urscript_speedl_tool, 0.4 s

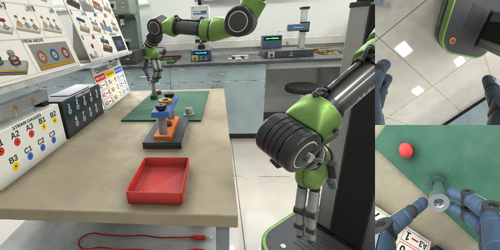R -175 208 1173, -3 100 -3, 71 0 -71, 27, tips 0 -22 145, 12 22 147, -12 21 146. L 263 373 446, 29 95 10, 68 -28 68, 126, tips 0 75 145, 12 -74 147, -12 -74 147. Base. Camera 1114, -2 36 93, 100 5 0

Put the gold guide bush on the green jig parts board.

speedl(in_tool([-0.036, 0.053, -0.087, 0.00, 0.00, 0.00]), a=5) # right
rq_move(138) # right
set_thumb([0.000, -0.033, 0.003]) # right
set_index([0.000, 0.035, 0.000]) # right
set_middle([0.000, 0.034, 0.003]) # right
speedl(in_tool([0.000, 0.000, 0.000, 0.00, 0.00, 0.00]), a=5) # left
rq_move(0) # left
set_thumb([0.000, 0.000, 0.000]) # left
set_index([0.000, 0.000, 0.000]) # left
set_middle([0.000, 0.000, 0.000]) # left
set_base([0.000, 0.000, 0.000])
